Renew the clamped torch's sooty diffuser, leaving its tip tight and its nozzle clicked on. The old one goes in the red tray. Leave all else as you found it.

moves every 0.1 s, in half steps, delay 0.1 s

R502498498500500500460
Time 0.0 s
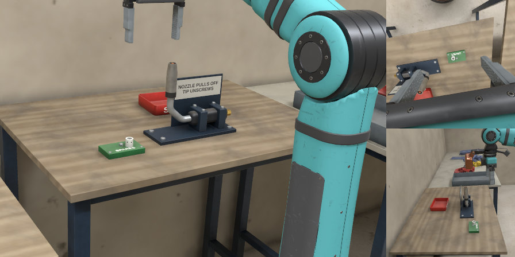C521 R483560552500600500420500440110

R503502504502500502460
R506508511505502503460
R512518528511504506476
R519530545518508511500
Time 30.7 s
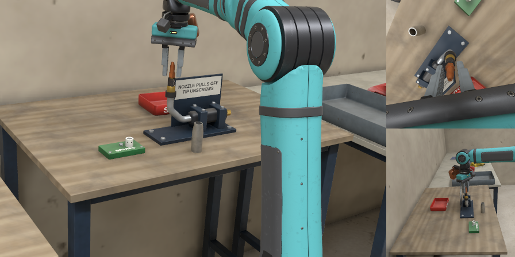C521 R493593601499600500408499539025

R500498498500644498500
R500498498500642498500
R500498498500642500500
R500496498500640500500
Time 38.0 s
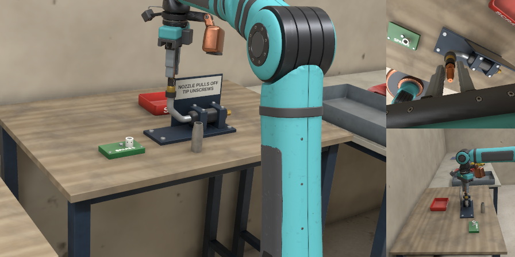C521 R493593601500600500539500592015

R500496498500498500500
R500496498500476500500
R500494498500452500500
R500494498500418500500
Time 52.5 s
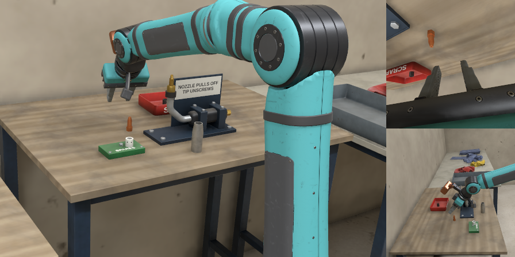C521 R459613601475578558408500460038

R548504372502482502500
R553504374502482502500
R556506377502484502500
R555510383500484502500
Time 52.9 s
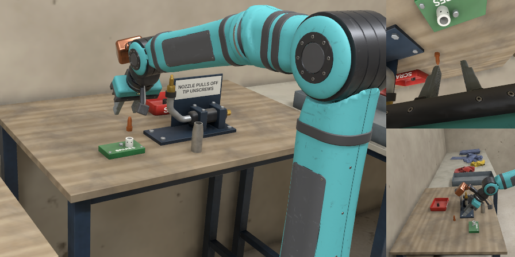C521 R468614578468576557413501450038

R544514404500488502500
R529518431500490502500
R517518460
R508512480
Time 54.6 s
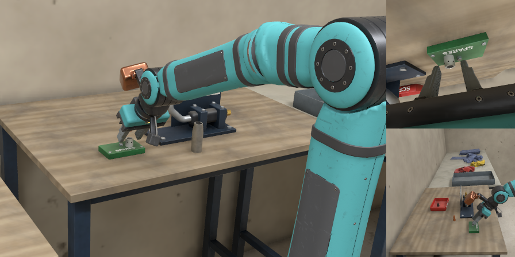C521 R469628573464576555416500445038

hold
hold
hold
R502498498500500500474
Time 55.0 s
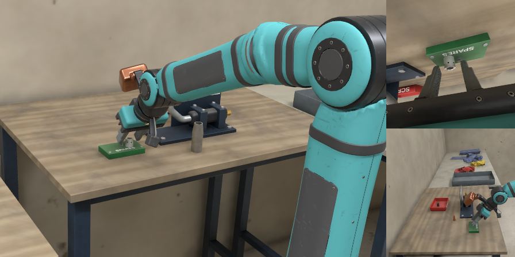C521 R469628574464576555416500445038

hold
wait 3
R502496498500500500493
R500496498500500500504
hold
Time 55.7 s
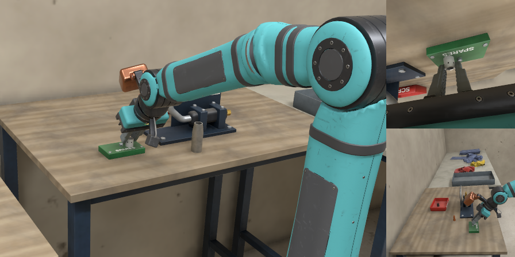C521 R469628574464576555416500445018

R500498500
hold
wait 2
R502486498
R502470500
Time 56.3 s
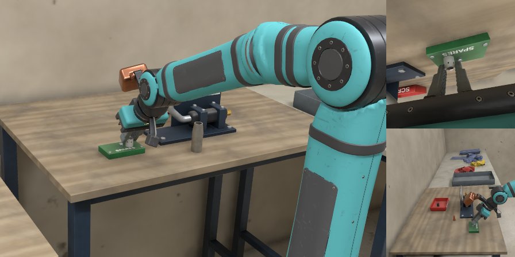C521 R469628574464576555416500445018

R507442505500502500500
R515416515500504500500
R523394526500508500500
R532382537502510500500
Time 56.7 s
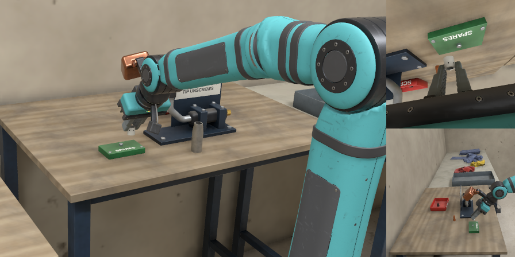C521 R470616576465576555415500447018

R537378544502512500500
R542380549502514500500
R545382554500514500500
R550386559500514500500
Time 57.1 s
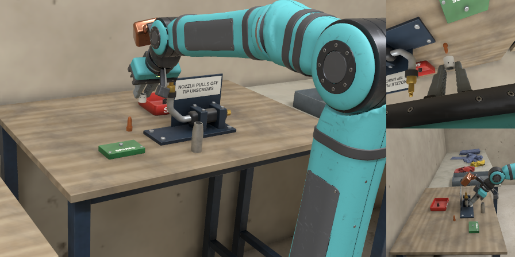C521 R477596584469576558412500453018

R553394565500514500500
R558404570502514500500
R559428574502512500500
R556456569502510500500
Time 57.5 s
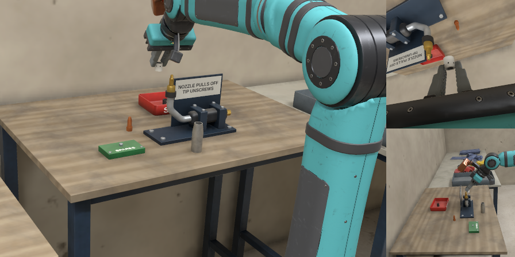C521 R486580596474576560408500460018

R544498550502508500500
R528530531
R513546514
R505544503500502500500
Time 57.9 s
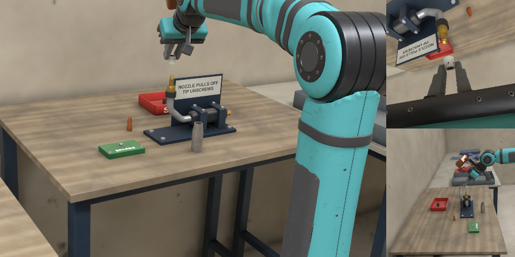C521 R492583603476575561407500463018

R502528500
hold
hold
hold
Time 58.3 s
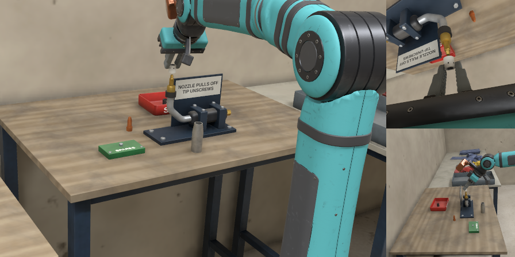C521 R492587603476576561407500464018

R499506496
R501512494
R501518494
R501520494
R501522496
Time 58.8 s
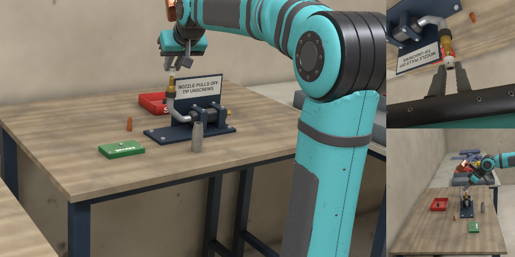C521 R492590603476576561407500464018

R500522498
R500522498
R500524498
R502520498
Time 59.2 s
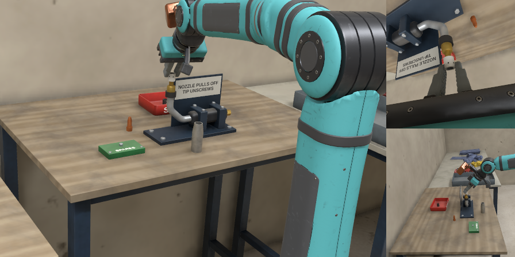C521 R492593603476576561407500464018

R502514498
hold
hold
R500500498500500500520
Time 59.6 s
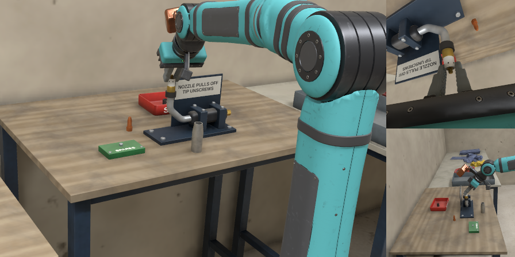C521 R492595603476575561407500464018

hold
hold
hold
hold
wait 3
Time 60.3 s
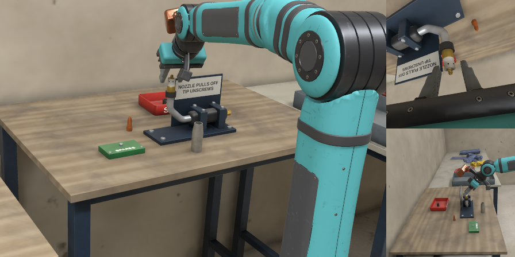C521 R492596603476576561407500464038

R502494498
R502482498
R500466498500500500492
R496444499495496497500
R488432500490492492500
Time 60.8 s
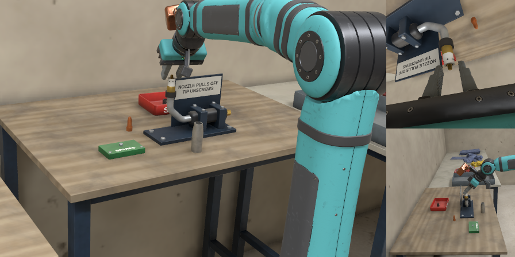C521 R492590603476577560407500463030

R463440507485488485500
R440462514478484482500
R424500519473478479500
R424534517471476477500
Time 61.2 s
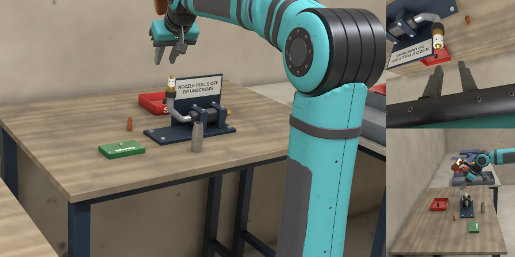C521 R482585605480586547412505453030

R435558513469474476500
R445572509469474476500
R456580504469474477500
R460584504469474477500
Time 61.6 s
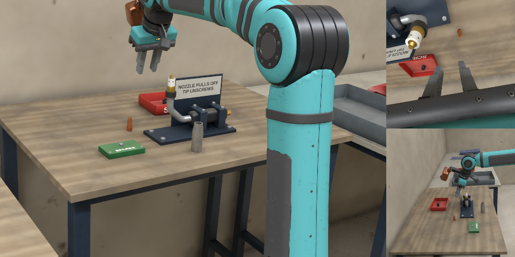C521 R474596607486594531419507441030

R465588501468472480500
R468592502468472480500
R472594501468474482500
R476592501472478483500
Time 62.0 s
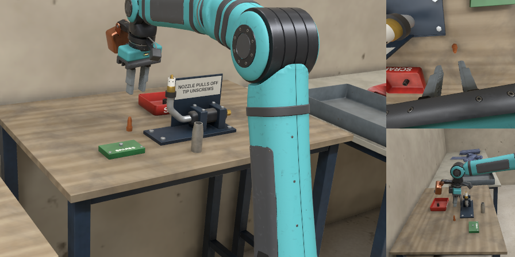C521 R467614608496600509432503427030

R484576499479482488500
R491554498486488492500
R497528496
R499512496496498499500
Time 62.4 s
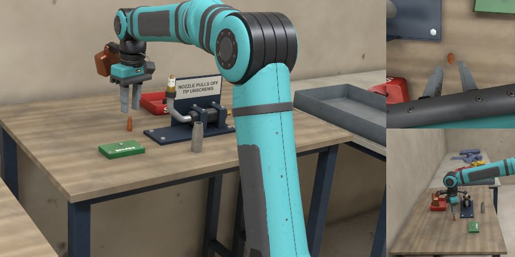C521 R466623608500600500437500422030

hold
hold
hold
R502512498
R502530500
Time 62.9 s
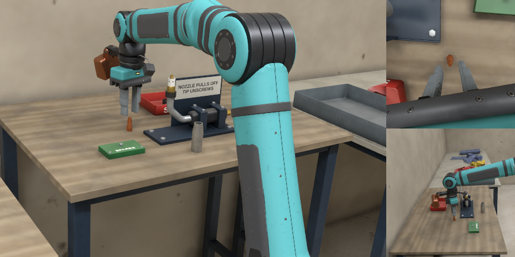C521 R466624608500600500437500422030

R502550500
R502560498
R502550498
R502532498
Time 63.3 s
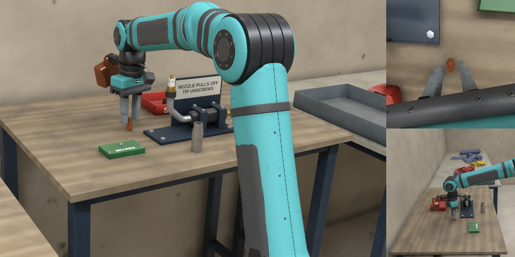C521 R466632608500600500437500422030

R500516498
hold
R500500498
hold
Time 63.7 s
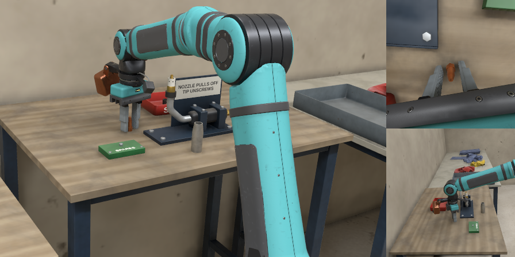C521 R466635608500600500437500422030

R502496498500500500470
hold
hold
hold
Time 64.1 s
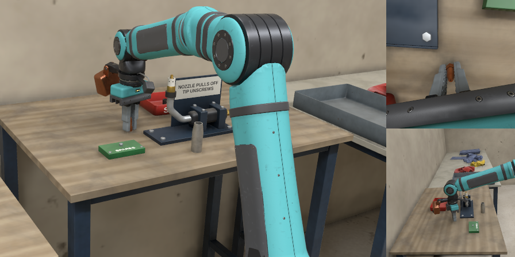C521 R466635608500600499437500422014

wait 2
R500486498
R500470498502496500500
R502444498502478500500
R506424497500454500500
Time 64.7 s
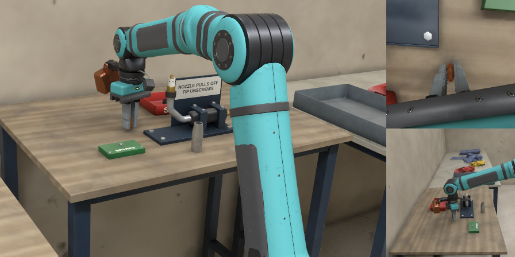C521 R466630608500600500443500418014

R511404496500426500500
R517390495500406500500
R523388491500392500500
R527390491500386500500
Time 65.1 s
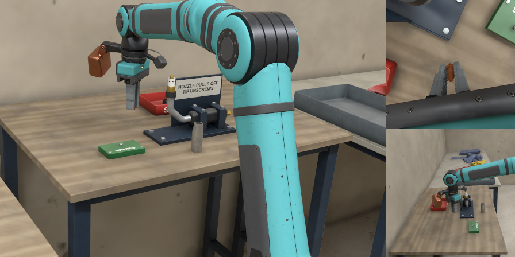C521 R468614607500600500485500401014

R529398490500384500500
R531400490500382500500
R535402489500382500500
R537404489500382498500
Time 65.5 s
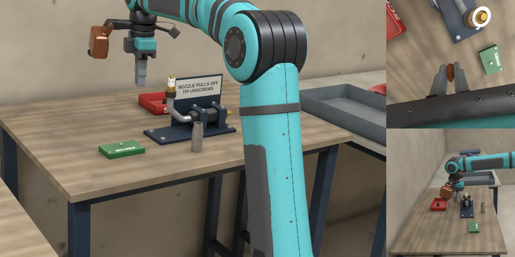C521 R473598606499600500551501414014

R542408488500384498500
R552412484500384498500
R568428481500390500500
R579452476500398500500
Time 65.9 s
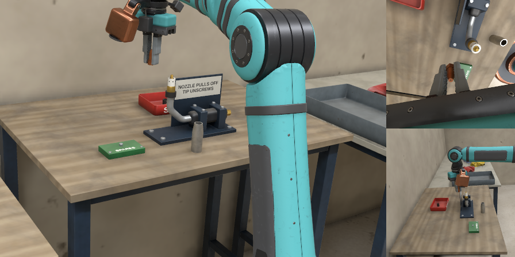C521 R483582603499600500596501472014

R573488480500414498500
R558518483500430498500
R535536489500456498500
R517538493
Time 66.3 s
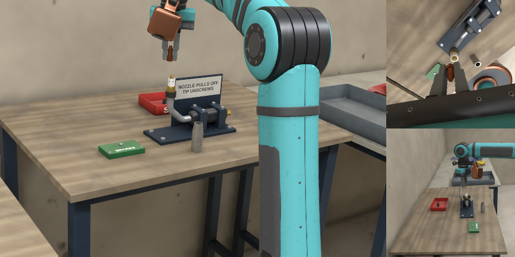C521 R492584601500600500600500508014

R506526497
R501512496
hold
hold
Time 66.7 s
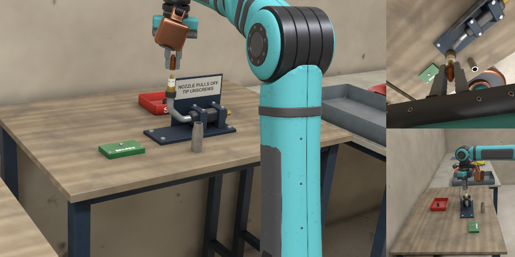C521 R493588601500600500599500511014

hold
R500508498
R500516498
R500520498
R501518496
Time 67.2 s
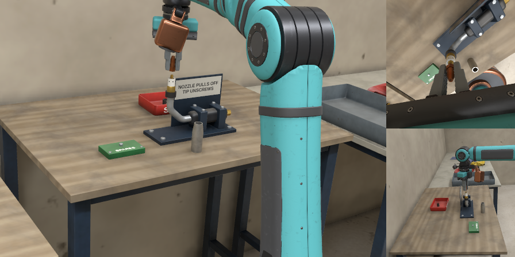C521 R493590601500600500599500511014

R501512496
R499508496500502500500
R500504498500520500500
R500500498500544500500
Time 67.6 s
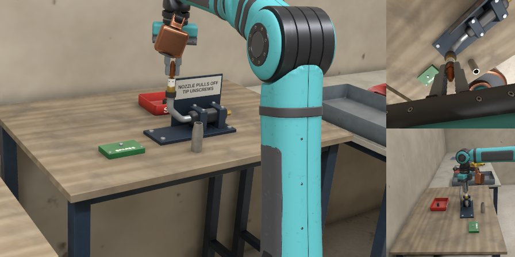C521 R493592601500600500600500510014

R500500498500580500500
R500500498500612500500
R500500498500632500500
R500500498500640500500
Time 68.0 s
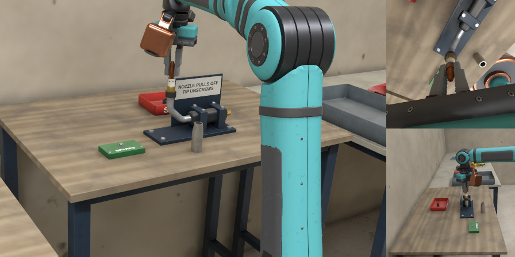C521 R493592601500600500589500454014

R500500498500642500500
R500500498500642500500
R500500498500642500500
R500500498500642500500
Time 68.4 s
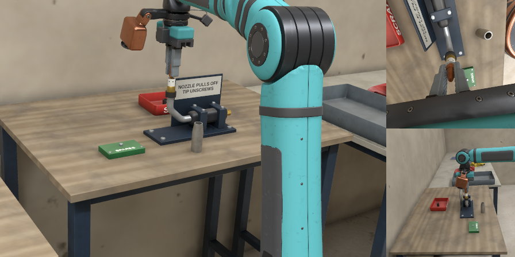C521 R493592601500600500536500407014

R500500498500644500500
R500500498500644500500
R500500498500644500500
R500500498500642500500
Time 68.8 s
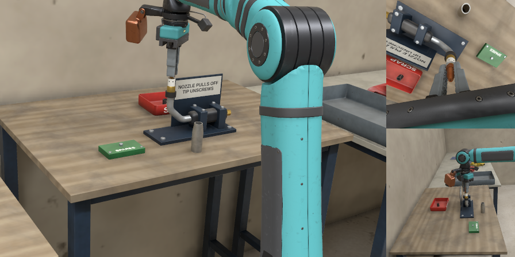C521 R493592601500600500456500410014

R500500498500642500500
R500500498500642500500
R500500498500644500500
R500500498500644500500
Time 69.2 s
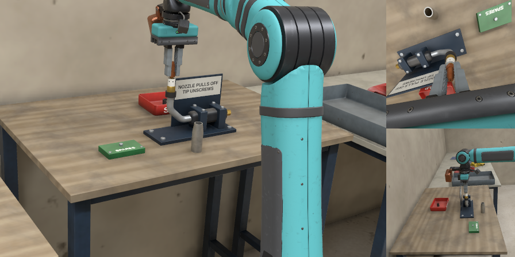C521 R493592601500600500404500472014

R500500498500642500500
R500500498500642500500
R500500498500642500500
R500500498500642500500
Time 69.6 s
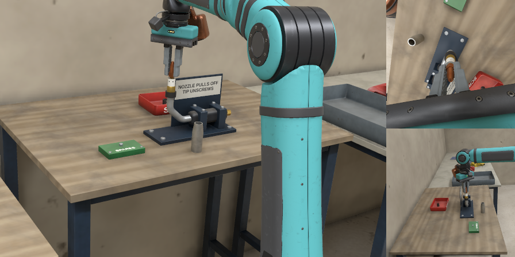C521 R493593601500600500420500560014

R500500498500642500500
R500500498500644500500
R500500498500644500500
R500500498500642500500
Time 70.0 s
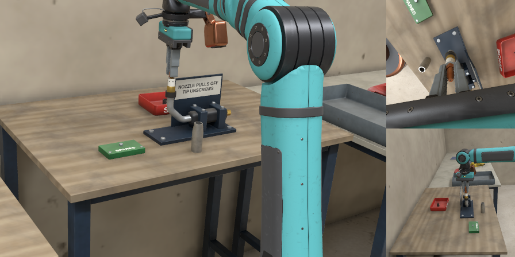C521 R493593601500600500491500600014

R500500498500642500500
R500500498500638502500
R500500498500618502500
R500500498500590502500
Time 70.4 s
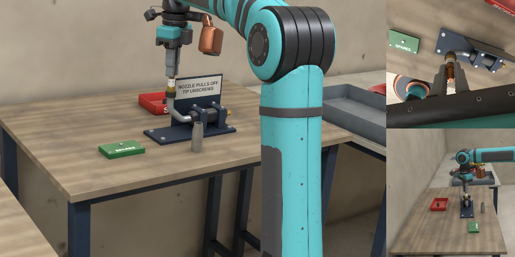C521 R493593601500600500558500582014

R500500498500554500500
hold
hold
hold
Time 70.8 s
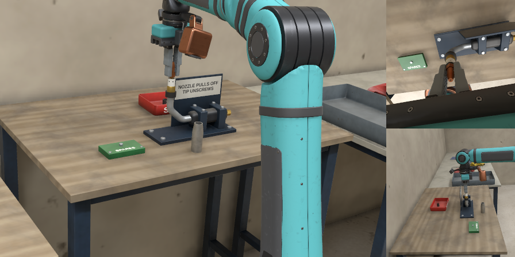C521 R493593601500600500580500560014

hold
R500500498500500502511
R500500498500492502500
R500500498500464500500
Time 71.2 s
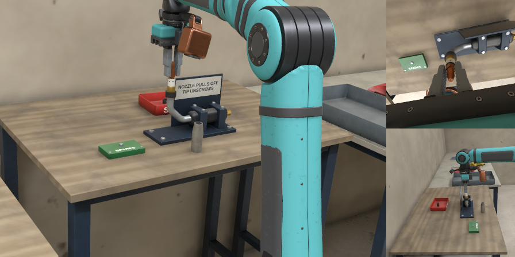C521 R493593601500600500580500560025

R501496496500428500500
R501496496500394500500
R502496498500374500500
R500496498500362500500
